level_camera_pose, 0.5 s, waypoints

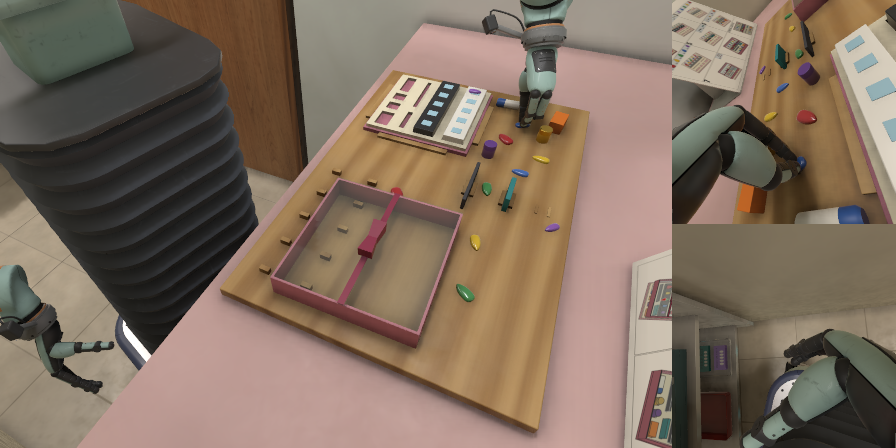R -427 704 312, 88 47 -3, -44 80 -41, 81, tips 13 -10 103, 18 89 104, 3 90 105. L 314 427 623, 1 100 0, -2 0 100, 0, tips 12 -34 103, 14 -44 104, 5 -37 55. Base. Camera 1255, -2 74 67, 100 2 0
R393676328588547497456580459081t500500500i500500500m500500500 L578607406501600500498500600000t500500500i500500500m500500500 B500500500

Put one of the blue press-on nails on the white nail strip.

L575607405500600500493500600000t501492497i501507497m500499497
